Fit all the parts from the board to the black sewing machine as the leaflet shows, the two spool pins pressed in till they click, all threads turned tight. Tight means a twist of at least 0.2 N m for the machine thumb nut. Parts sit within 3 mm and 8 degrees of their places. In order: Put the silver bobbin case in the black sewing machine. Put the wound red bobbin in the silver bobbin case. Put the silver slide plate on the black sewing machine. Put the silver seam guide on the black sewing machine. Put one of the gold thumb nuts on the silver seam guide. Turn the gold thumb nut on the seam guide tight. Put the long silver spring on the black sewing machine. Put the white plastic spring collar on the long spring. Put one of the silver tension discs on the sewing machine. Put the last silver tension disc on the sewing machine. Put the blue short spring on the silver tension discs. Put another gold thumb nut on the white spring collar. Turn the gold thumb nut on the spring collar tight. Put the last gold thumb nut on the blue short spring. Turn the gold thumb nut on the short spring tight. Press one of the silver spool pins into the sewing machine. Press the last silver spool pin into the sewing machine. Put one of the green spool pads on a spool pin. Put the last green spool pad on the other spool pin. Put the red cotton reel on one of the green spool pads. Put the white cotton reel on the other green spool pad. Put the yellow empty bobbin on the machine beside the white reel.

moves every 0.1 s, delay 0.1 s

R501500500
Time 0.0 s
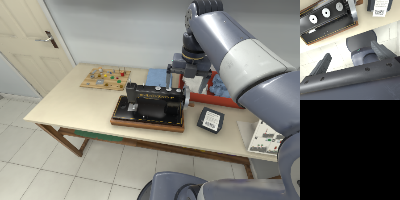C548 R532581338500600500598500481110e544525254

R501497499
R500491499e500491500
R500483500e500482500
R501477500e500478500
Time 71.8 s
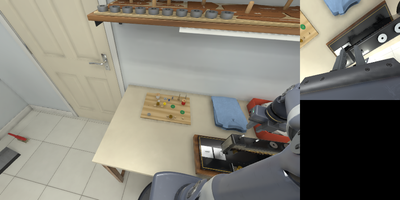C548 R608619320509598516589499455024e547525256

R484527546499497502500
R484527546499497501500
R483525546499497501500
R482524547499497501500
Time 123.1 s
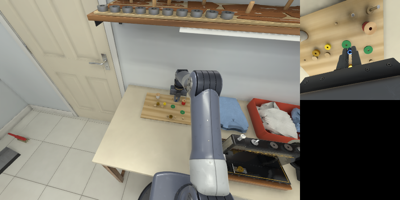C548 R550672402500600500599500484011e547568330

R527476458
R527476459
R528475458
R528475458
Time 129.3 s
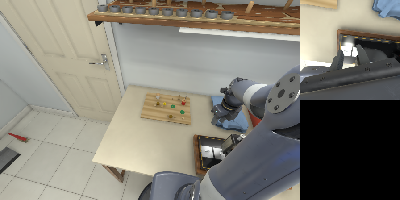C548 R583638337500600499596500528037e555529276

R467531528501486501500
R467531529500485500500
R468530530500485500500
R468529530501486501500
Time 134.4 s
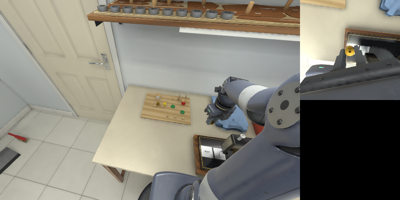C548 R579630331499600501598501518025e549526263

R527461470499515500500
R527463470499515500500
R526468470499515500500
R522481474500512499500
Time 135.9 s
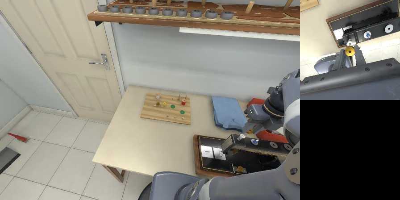C548 R597610310500600500599500484025e542525252

R500500500
hold
R500501500
R501505499
R501510498
R501510499
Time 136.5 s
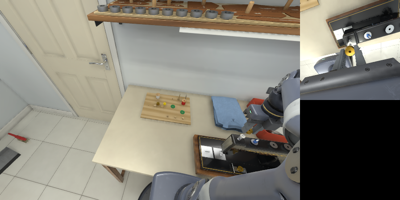C548 R597611311500600500599500484025e543525252

R500509499
R500507500
R500506500
R500505500
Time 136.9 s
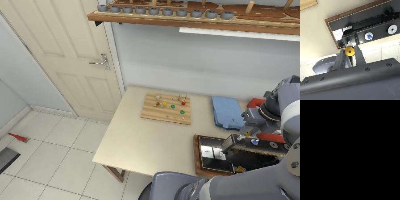C548 R597616310500600500599500484025e544525253

R501504501
R501504501
R500505500
hold
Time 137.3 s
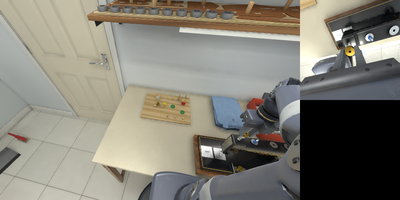C548 R597618310500600500599500484025e545525254

hold
R500502500500500501510
hold
R500501499
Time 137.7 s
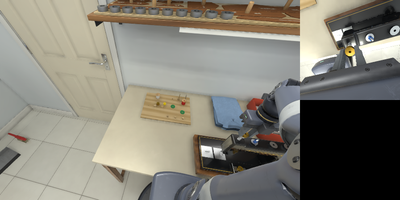C548 R597618310500600500599500484030e545525254

R501501493
R502502490501500499500
R503502503501500499491
R503501518500500500500
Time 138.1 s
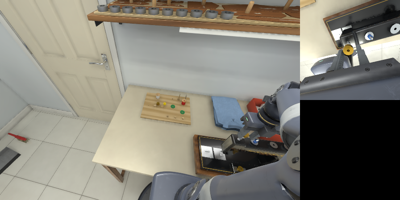C548 R597619308500600501599500484034e545525254

R500500517
R497500506
R494500490
R494500479
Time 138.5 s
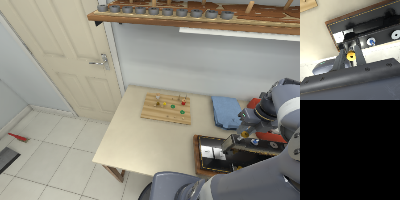C548 R597619313500600500599500484026e546525256

R498500481
R503500493
R506500510
R506500521
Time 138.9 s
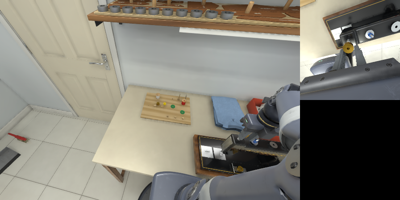C548 R597619308499600500599501484026e545525254

R502500518
R497500506
R494500490
R494499478
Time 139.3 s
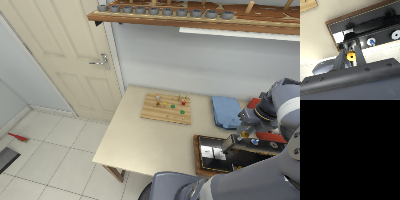C548 R597620313500600500599500484026e545525254

R498499481
R503499493
R506500510
R506500521
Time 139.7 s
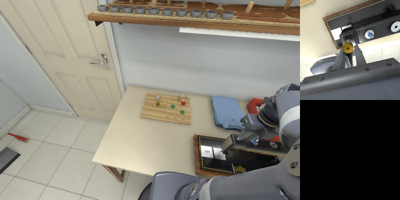C548 R597619308500600500599500484026e543525253

R502500518
R497500506
R493500490
R494500479
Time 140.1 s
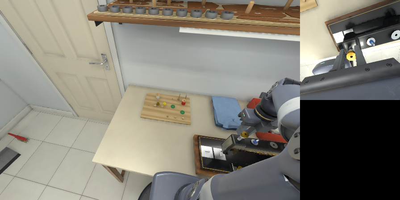C548 R597619313500600500599500484026e546525256

R497500482
R503500493
R506500509
R505500520
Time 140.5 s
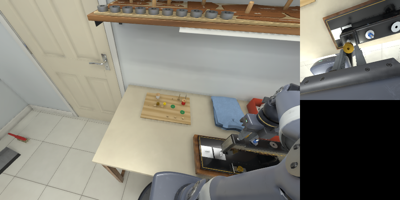C548 R597619308500600500599500484026e544525253

R502500518
R497500507
R493499490
R494499479
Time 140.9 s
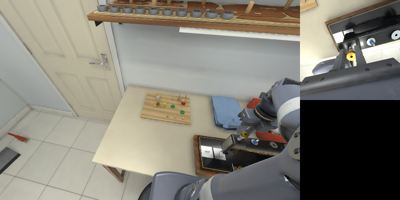C548 R597620313500600500599500484026e546525256

R498500481
R503500493
R506500510
R506500521
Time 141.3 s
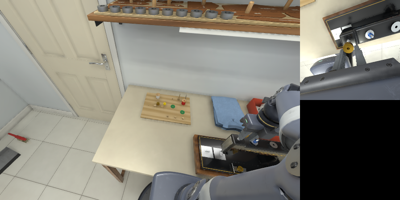C548 R597620308500600500599500484026e544525253

R502499518
R497499506
R493500489
R494500479
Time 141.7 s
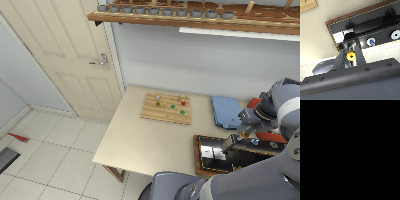C548 R597619313500600500599500484026e545525254

R497500481
R503500493
R506500510
R506500521
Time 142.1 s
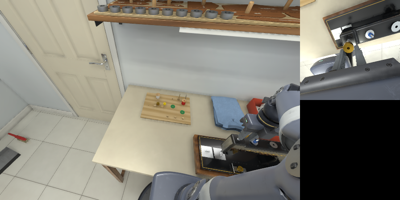C548 R597619308500600500599501484026e545525254

R502500518
R497500506
R493500489
R494500478
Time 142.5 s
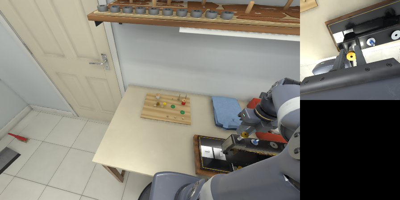C548 R597619313500600500599500484026e546525256

R497500482
R503500493
R506500510
R505500521
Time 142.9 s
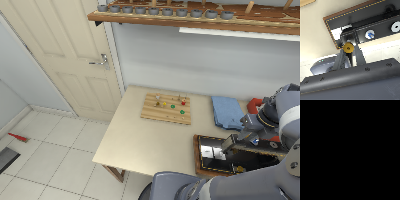C548 R597619308500600500599500484026e544525253

R502499518
R497500506
R494500489
R494500478
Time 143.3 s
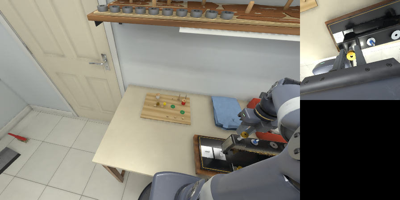C548 R597619313500600500599500484026e546525256

R497500482
R503500493
R506500510
R505500520
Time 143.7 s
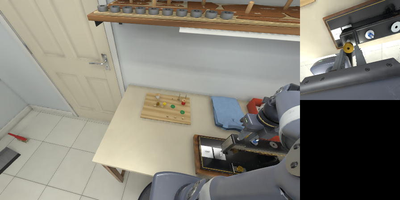C548 R597619308500600500599500484026e544525253

R502500518
R496500506
R494499490
R493499479
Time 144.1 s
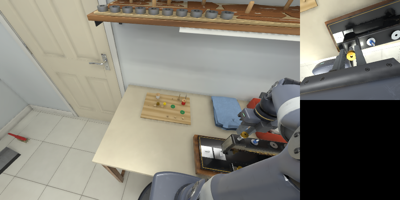C548 R597620313500600500599500484026e546525256

R496499487
R501500502
R502500507
hold
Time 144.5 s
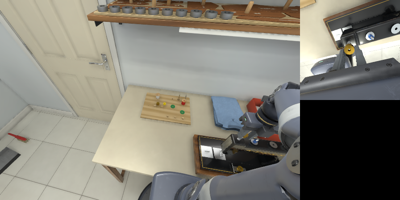C548 R597619310500600500599500484025e544525254

hold
hold
R501500493
R502500490
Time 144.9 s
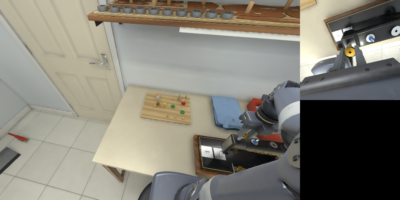C548 R597619310500600500599500484025e545525254

R503500502
R505500517
R502500517
R497499507500500499500
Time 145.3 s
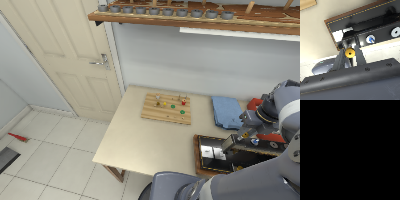C548 R598619313500600500599500484025e547525256

R493499490
R494500479
R498500482
R503500493
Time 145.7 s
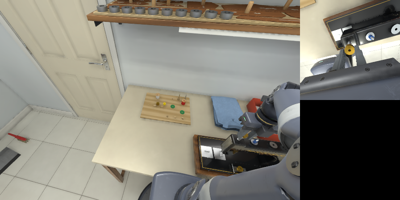C548 R596619308500600500599500484025e543525252

R506500510
R506500521
R502500519
R497500507
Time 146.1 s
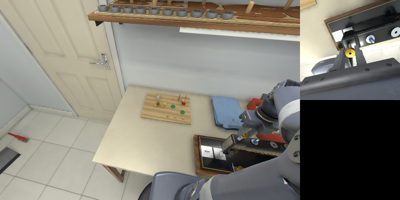C548 R598619312500600500599500484026e546525255

R494500490
R494500478
R497500481
R503499493
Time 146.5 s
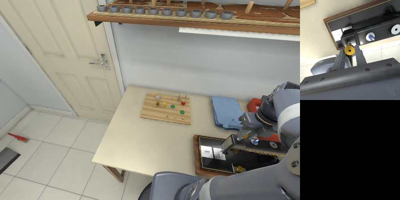C548 R596619308501600500599499484026e543525253

R506499510
R506500521
R502500518
R497500506
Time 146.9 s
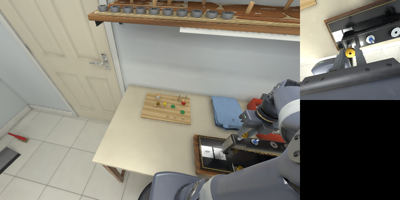C548 R598619313500600500599500484026e546525255

R493500489
R494500479
R498500482
R503499493
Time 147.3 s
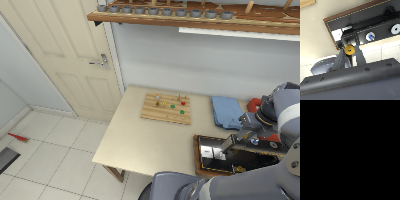C548 R596619308500600500599500484025e543525252

R506499509
R506500521
R502500519
R497500507
